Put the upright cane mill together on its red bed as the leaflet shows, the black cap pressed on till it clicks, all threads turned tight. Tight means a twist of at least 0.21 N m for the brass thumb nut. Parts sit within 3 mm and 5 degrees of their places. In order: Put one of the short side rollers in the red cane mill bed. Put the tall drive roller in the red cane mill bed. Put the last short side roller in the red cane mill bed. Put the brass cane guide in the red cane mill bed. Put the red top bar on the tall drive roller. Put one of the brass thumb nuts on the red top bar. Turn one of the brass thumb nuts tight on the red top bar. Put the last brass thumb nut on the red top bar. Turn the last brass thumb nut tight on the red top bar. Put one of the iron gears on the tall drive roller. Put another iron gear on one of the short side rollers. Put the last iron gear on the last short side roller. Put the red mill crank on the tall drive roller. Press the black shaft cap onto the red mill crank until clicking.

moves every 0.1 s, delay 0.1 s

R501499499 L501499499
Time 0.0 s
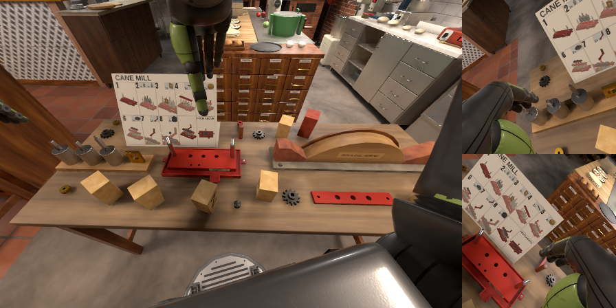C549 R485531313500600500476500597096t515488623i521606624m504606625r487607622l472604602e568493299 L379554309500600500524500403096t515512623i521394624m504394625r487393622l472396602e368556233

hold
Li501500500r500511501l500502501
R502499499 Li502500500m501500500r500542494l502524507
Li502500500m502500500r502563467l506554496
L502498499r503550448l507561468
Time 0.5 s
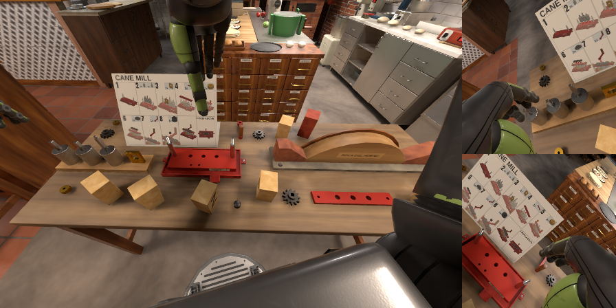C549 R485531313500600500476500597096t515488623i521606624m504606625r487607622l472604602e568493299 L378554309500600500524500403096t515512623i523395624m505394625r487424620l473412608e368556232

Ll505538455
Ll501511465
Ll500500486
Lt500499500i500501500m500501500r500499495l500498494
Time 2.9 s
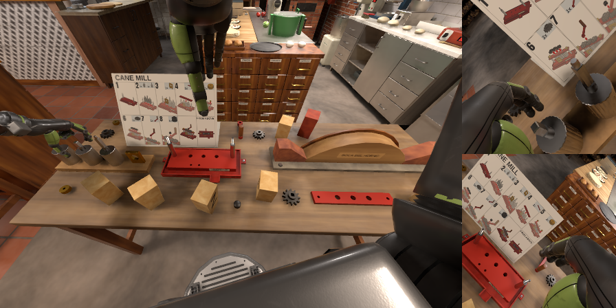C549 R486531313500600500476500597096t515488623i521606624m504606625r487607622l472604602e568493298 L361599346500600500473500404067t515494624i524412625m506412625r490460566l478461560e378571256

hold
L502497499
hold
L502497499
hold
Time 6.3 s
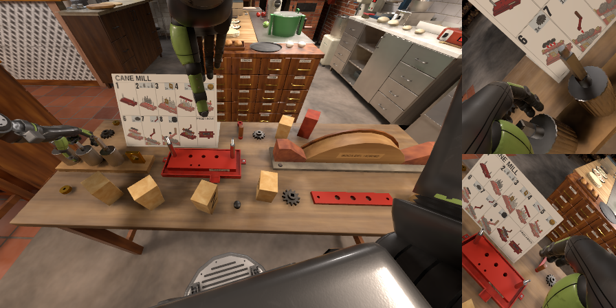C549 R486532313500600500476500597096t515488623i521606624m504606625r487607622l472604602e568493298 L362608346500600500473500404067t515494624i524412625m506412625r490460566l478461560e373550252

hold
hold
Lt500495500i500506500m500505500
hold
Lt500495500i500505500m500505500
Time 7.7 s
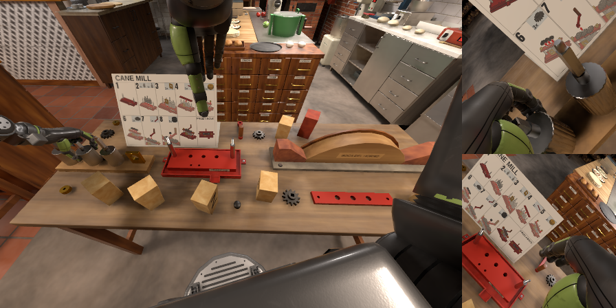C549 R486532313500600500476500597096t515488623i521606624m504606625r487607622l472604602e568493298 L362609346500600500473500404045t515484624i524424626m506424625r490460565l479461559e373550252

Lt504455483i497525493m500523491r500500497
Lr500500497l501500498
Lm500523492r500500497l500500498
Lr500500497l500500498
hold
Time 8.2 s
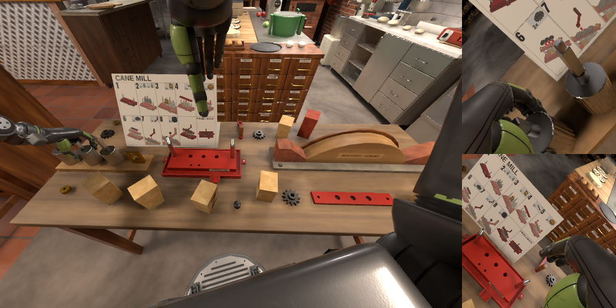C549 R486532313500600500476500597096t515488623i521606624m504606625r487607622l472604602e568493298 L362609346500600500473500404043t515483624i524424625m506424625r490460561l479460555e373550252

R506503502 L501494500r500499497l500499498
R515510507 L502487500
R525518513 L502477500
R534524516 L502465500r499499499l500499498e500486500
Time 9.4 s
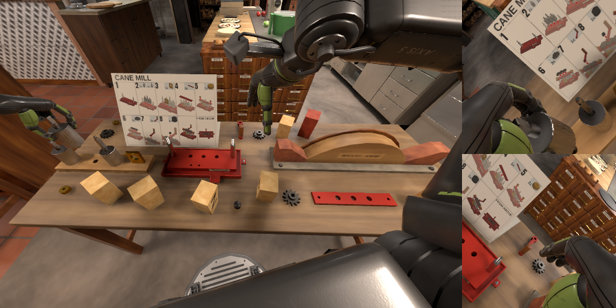C549 R519558332500600500476500597096t515488623i521606624m504606625r487607622l472604602e602518299 L370578339500600500474500403043t515483624i524424625m506424625r490458556l478459551e371538243

R538529520 L539493475500498500500e495501475
R537529520 L542495481500497499500e498498485
R534526519 L545495489500497499500
R528521515 L546494497500498500500
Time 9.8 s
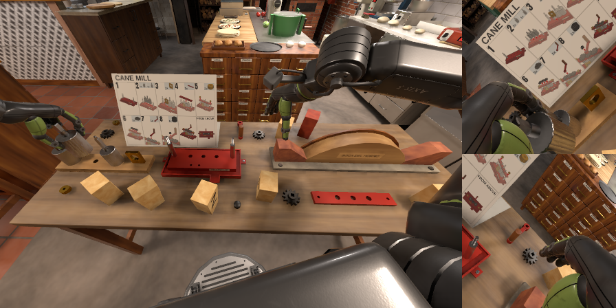C549 R534571342500600500476500597096t515488623i521606624m504606625r487607622l472604602e614531293 L386577329500600500478500402043t515483624i524424625m506424625r490458556l478459551e369537232

R519513509 L547494503500498500500
R509505503 L546495507500497499500
L546495510e509484524
L545495511500498499500e511484527
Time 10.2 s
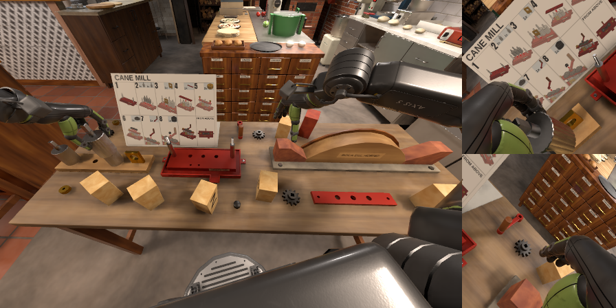C549 R542578347500600500477500597096t515488623i521606624m504606625r487607622l472604602e618537289 L405577330500600500483500402043t515483624i524424625m506424625r490458556l478459551e370534237

L545494510501497499500e513485528
L545495509e515486529
L546495510500498500500e518484531
L545495510500497500500e522484533
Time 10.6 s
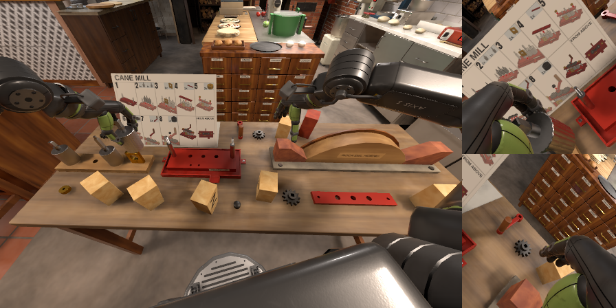C549 R542578347500600500477500597096t515488623i521606624m504606625r487607622l472604602e618537289 L424577335500600500486500401043t515483624i524424625m506424625r490458556l478459551e375528249

L545495510e524486532
L545495510501498499500e526487531
L544495510501497499500e528488531
L544494510500497500500e531489531
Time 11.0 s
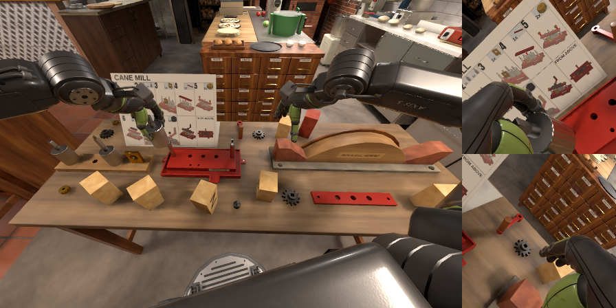C549 R542578346500600500477500597096t515488623i521606624m504606625r487607622l472604602e618537289 L444577340500600500490500401043t515483624i524424625m506424625r490458556l478459551e385521263

L544495509500498500500e533490529
L544496509501498499500e534492527
L544495509501497499500e536493525
L543495509500497500500e538495524
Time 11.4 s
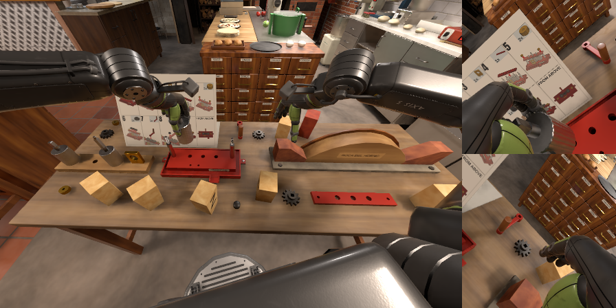C549 R542578346500600500477500597096t515488623i521606624m504606625r487607622l472604602e618537289 L463577345500600500493500400043t515483624i524424625m506424625r490458556l478459551e399518275

L540502508500498500500e537499522
L536513508501498500500e533505521
L525525505e525512518
L512534502e514517514
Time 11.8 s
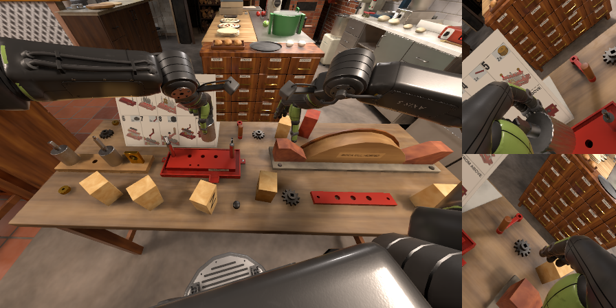C549 R542578346500600500477500597096t515488623i521606624m504606625r487607622l472604602e617537289 L481580349500600500497500400043t515483624i524424625m506424625r490458556l478459551e415518286

L502536499e506518510
L499531498e503516508
L499519498e502511505
L499506498e501505502
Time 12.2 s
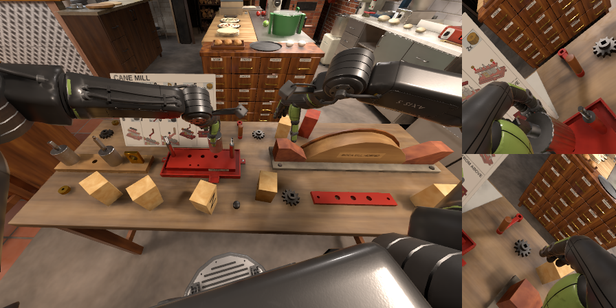C549 R542578346500600500477500597096t515488623i521606624m504606625r487607622l472604602e617537289 L484596350500600500498500400043t515483624i524424625m506424625r490458556l478459551e419525290

Le500500500
L499494498
hold
hold
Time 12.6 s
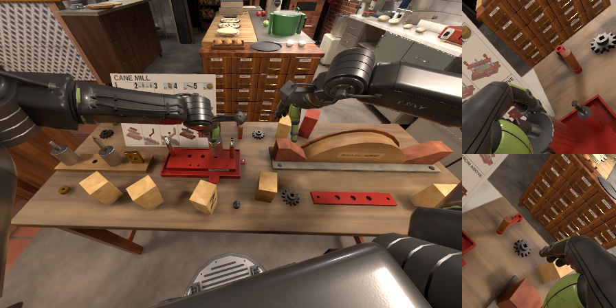C549 R542578346500600500477500597096t515488623i521606624m504606625r487607622l472604602e617537289 L484599350500600501498501400043t515483624i524424625m506424625r490458556l478459551e419526291

hold
R498497498 L497495498
R498497497
L498495498
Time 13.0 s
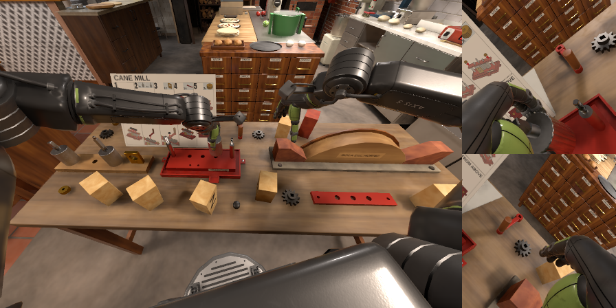C549 R542578346500600500477500597096t515488623i521606624m504606625r487607622l472604602e617537289 L484599350500600500498500400043t515483624i524424625m506424625r490458556l478459551e418526291

hold
hold
L500498498498498499500
L500500498496496499500
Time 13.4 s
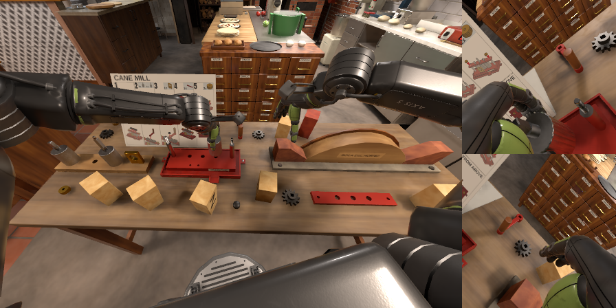C549 R542577346500600500477500597096t515488623i521606624m504606625r487607622l472604602e617537289 L483599350500600500498500400043t515483624i524424625m506424625r490458556l478459551e418526291

L499501498
L499499498
L499500498t506455483r500499500
L499500498
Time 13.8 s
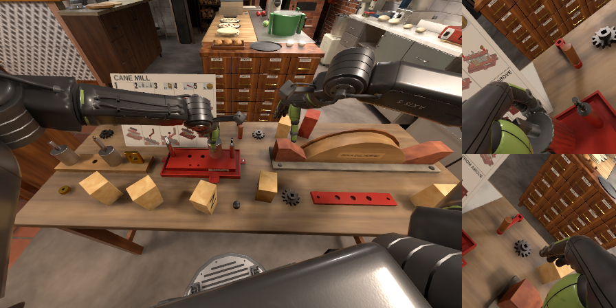C549 R542577346500600500477500597096t515488623i521606624m504606625r487607622l472604602e617537289 L484602350501600497502497400043t515483624i524424625m506424625r490458556l478459551e419528292

L499500498
L500500499
hold
hold
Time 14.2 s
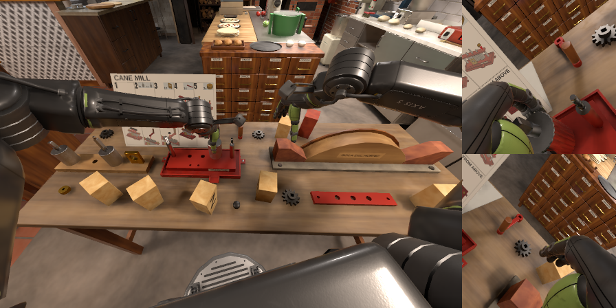C549 R542577346500600500477500597096t515488623i521606624m504606625r487607622l472604602e617537289 L484604350501600497501497400044t516483625i524424625m506424625r490457556l478459551e419529292

hold
hold
hold
L499498498
L499501498
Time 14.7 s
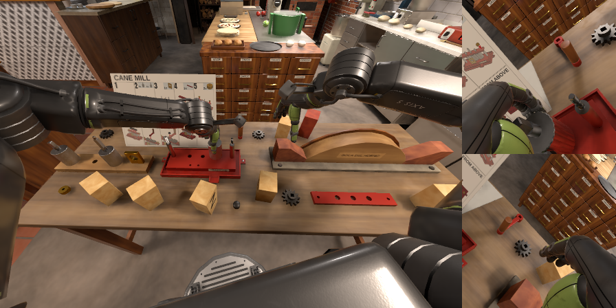C549 R542577346500600500477500597096t515488623i521606624m504606625r487607622l472604602e617537289 L484604350501600497501497400044t515483625i524424625m506424625r490457556l478459551e419529292

L499503498e502504502
L500503498e503502502
Le502501501
hold
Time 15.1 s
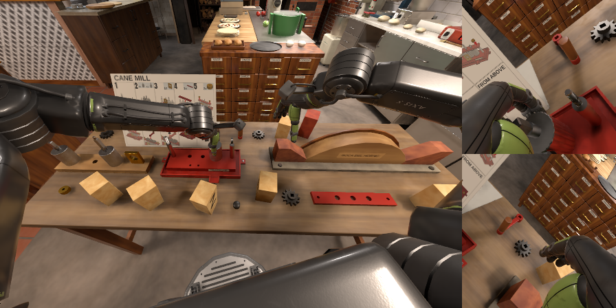C549 R542578346500600500477500597096t515488623i521606624m504606625r487607622l472604602e617537289 L483607350501600497502497400044t515483625i524424625m506424625r490457556l478459551e419531293

hold
hold
L500501498t502476495i499513498m500512497
Lt500499500i500500501m500501500
Lt500502500i500498500m500498500
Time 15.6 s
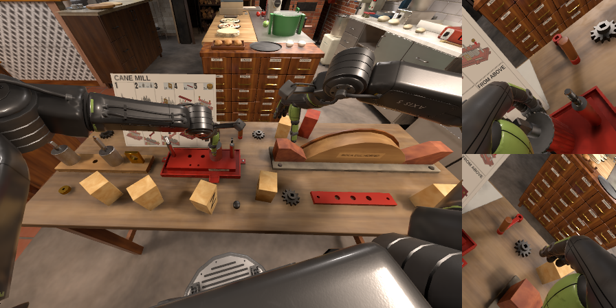C549 R542577346500600500477500597096t515488623i521606624m504606625r487607622l472604602e617537289 L484607350501600498502498400044t515484625i524424626m506424625r490457556l478459551e419531293

Lt500504500i500496500m500496500
Lt501510499i500490499m500490500r500501502l500501501
Lt500513499i500485499m500484499r500500504l501503503
Lt500508500i500492500m500490500r500501504l501502505
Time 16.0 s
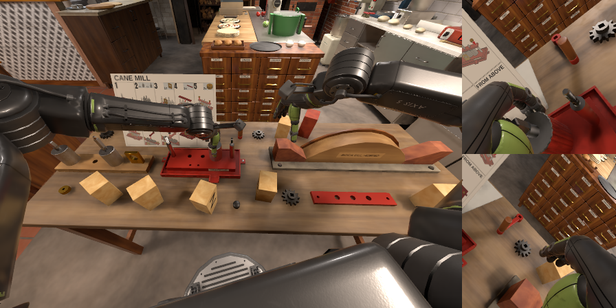C549 R542577346500600500477500597096t515488623i521606624m504606625r487607622l472604602e617537289 L484607350501600497501497400060t516491624i524416625m506416626r490458557l478459552e419531293

Lt500502500i500498500m500498500r500503504
L499492499t500498500m500503500r500502504l500500502
L499478499r500501505l500500502e500487496
L494465499i500501500e496480492
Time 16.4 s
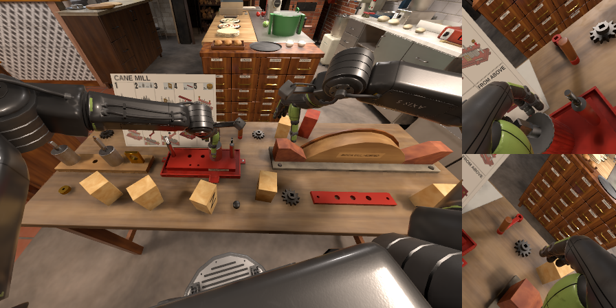C549 R542577346500600500477500597096t515488623i521606624m504606625r487607622l472604602e617537290 L484605350501600497501497400070t515496624i524411625m506411625r490460563l479461556e419531293

L486458498l500500502e488478487
L472464497e477483483
L457479497l501500502e466492480
L447492497e461500478
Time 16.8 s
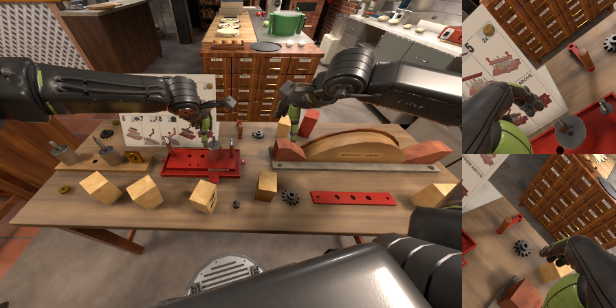C549 R542577346500600500477500597096t515488623i521606624m504606625r487607622l472604602e617537290 L475590350501600497501497400068t515495624i524412625m506411625r490460566l478461558e413522288

L443498497501501500500e461504476
L444500496e463506474
L445499496e466507473
L445499496500500501500e469508473
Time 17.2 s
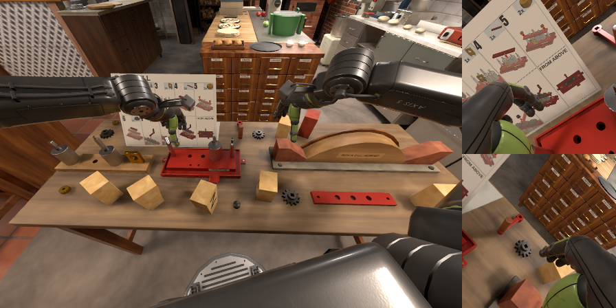C549 R542577346500600500477500597096t515488623i521606624m504606625r487607622l472604602e617537290 L452589348501600498500498400068t515495624i524412625m506411625r490460566l479461559e396523276

L444499496e471509472
L444499496501500501500e474509472
L444499496e477509472
L445499496e479512473
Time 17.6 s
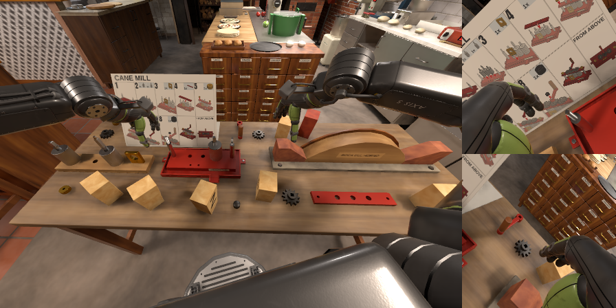C549 R542577346500600500477500597096t515488623i521606624m504606625r487607622l472604602e618537290 L428589347500600499500499400068t515495624i524412625m506411625r490460566l479461559e383527264

L445499496e482512475
L445499496501501501500e485510476
L445499496e488509479
L445500496
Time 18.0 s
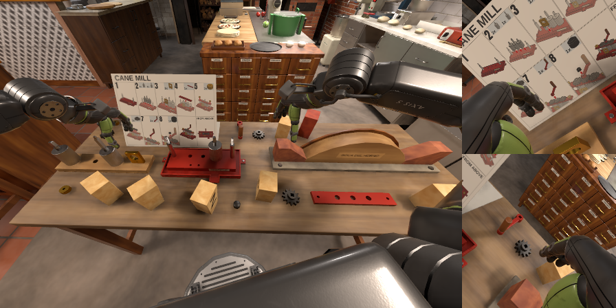C549 R542577346500600500477500597096t515488623i521606624m504606625r487607622l472604602e618537290 L404589346500600500499500400068t515495624i524412625m506411625r490460566l479461559e376531253

L446501496
L458509497
L478520498
L493520499
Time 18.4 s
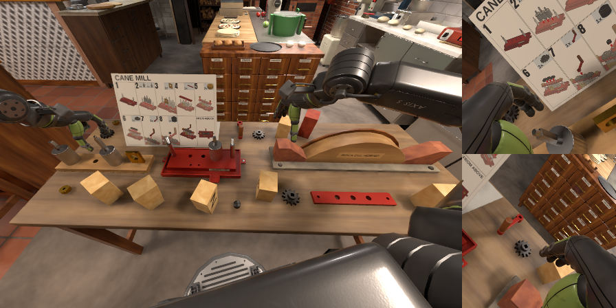C549 R542577347500600500477500597096t515488623i521606624m504606625r487607622l472604602e618537290 L384592345501600500499500400068t515495624i524412625m506411625r490460566l479461559e372537246

L499510499
hold
hold
hold
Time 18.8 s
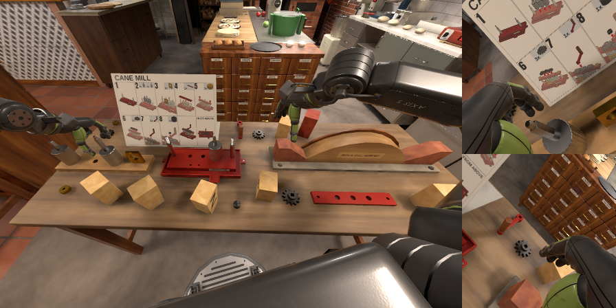C549 R542577346500600500477500597096t515488623i521606624m504606625r487607622l472604602e618537290 L383597344500600500499500400068t515495624i524412625m506411625r490460566l479461559e371539246

hold
hold
L502499500
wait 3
L502508500
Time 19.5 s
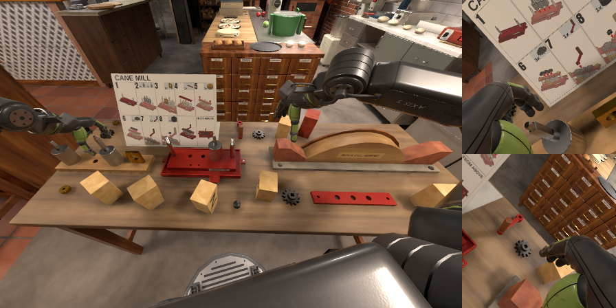C549 R542577346500600500477500597096t515488623i521606624m504606625r487607622l472604602e618537290 L383597345500600500499500400068t515495624i524412625m506411625r490460566l479461559e371539246

L503518501e501504505
L503523500e501504505
L501521500e501504504
L500513499
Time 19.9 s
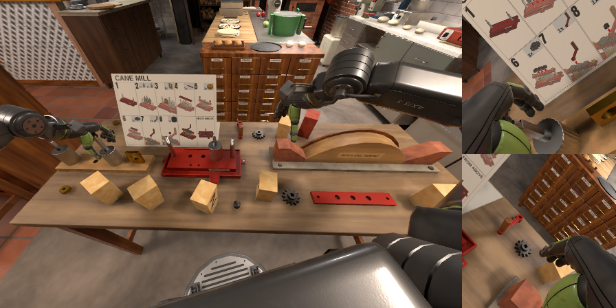C549 R542578347500600500477500597096t515488623i521606624m504606625r487607622l472604602e618537290 L384604345500600500499500400068t515495624i524412625m506411625r490460566l479461559e372540248

hold
hold
hold
Lt500494500i500505500m500505500
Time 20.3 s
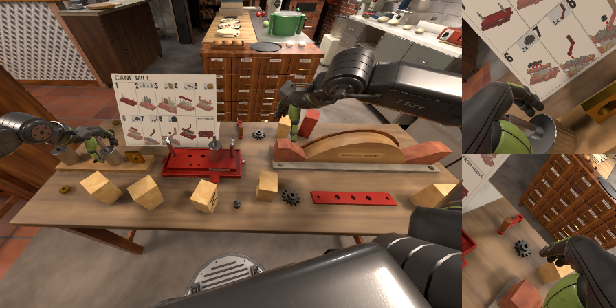C549 R542577346500600500477500597096t515488623i521606624m504606625r487607622l472604602e618537290 L384607345500600500499500400068t515495624i524412625m506411625r490460566l479461559e372541249

hold
Lt500494500i500505500m500505500
Lt500495500i500505500m500505500
Lt500495500i500505500m500505500
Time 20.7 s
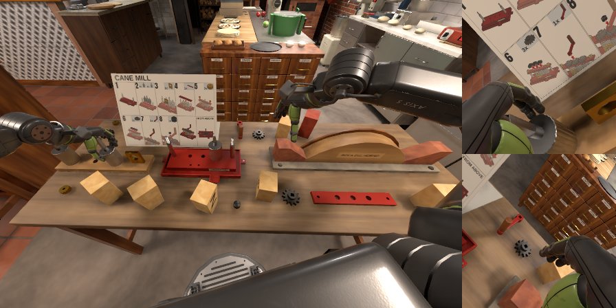C549 R542577346500600500477500597096t515488623i521606624m504606625r487607622l472604602e618537290 L384607345500600500499500400057t515489624i524417625m506417625r490460566l479461559e372541248

Lt500496500i500505500m500505500
Lt500496500i500505500m500505500
Lt500501500i500505500m500505500
Lt500494500i499503500m500503500
Lt501476495i499511498m500510497r500500498l500499498
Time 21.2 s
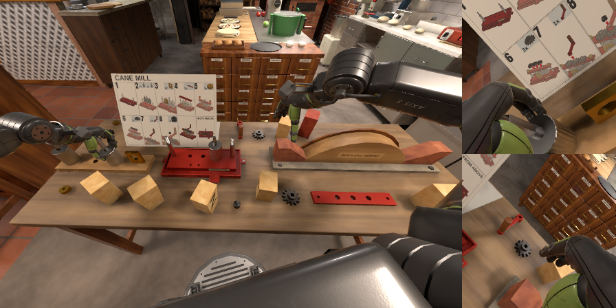C549 R542577346500600500477500597096t515488623i521606624m504606625r487607622l472604602e618537290 L384607345500600500499500400048t515486624i524423626m506423626r490460566l479461559e372541248

Lt503459488i498518496m500517494r500500497l500500497
Lt504456484i498522494m500520492
Lt504455484i497524494m500523492r500500497l501500498
Lr500500497l501499498
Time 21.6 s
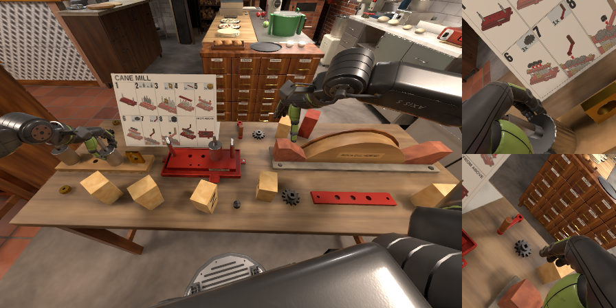C549 R542577346500600500477500597096t515488623i521606624m504606625r487607622l472604602e618537290 L384607345500600500499500400044t516483624i524424625m506423625r490460563l479461557e372541249

Lt504456483l501499498
Lr500500497l500500498
hold
L500498499r500499497l500500498
L500491499
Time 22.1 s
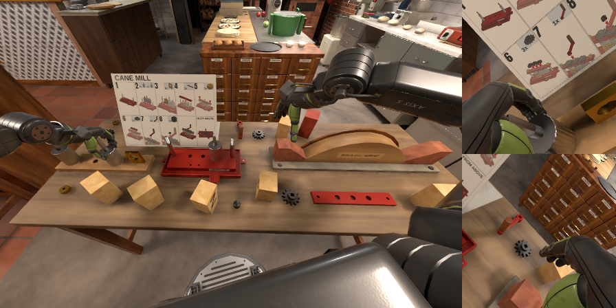C549 R542577346500600500477500597096t515488623i521606624m504606625r487607622l472604602e618537290 L384607345500600499499499400044t516483624i524424625m506424625r490460559l479460554e372541249

L500483500
L500470500r499499498l500499499
L502459500
L503447499
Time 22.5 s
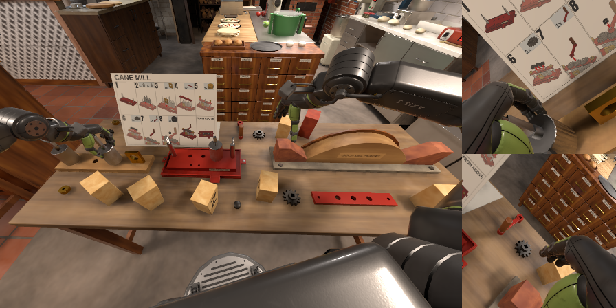C549 R542577346500600500477500597096t515488623i521606624m504606625r487607622l472604602e618537289 L384603344501600499499499400044t516482624i524424625m506423625r490459557l479460552e372540247

L505444499r500498499l500499499
L512447498e504482499
L522456496e505481500
L534467493e504485500
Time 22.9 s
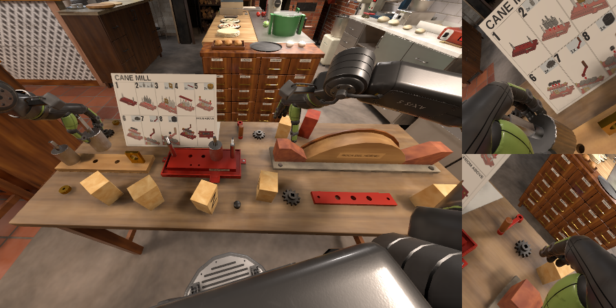C549 R542577346500600500477500597096t515488623i521606624m504606625r487607622l472604602e618537289 L386583344500600500499500400043t515482624i524424625m506423625r490457556l478458551e373534246

L542479490e504487501
L547489489e504489502
L547493489e505491506
L548495490e507489509
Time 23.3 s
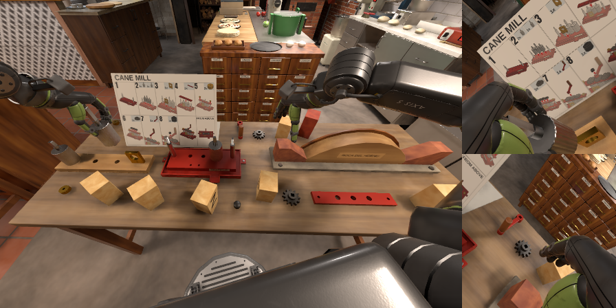C549 R542577346500600500477500597096t515488623i521606624m504606625r487607622l472604602e618537289 L402575341500600500499500400043t515482624i524424625m506423625r490457556l478458551e374528246

L548495492e509487512
L548495494e512487517
L549494497500501499500e516486521
L548495501e519485524
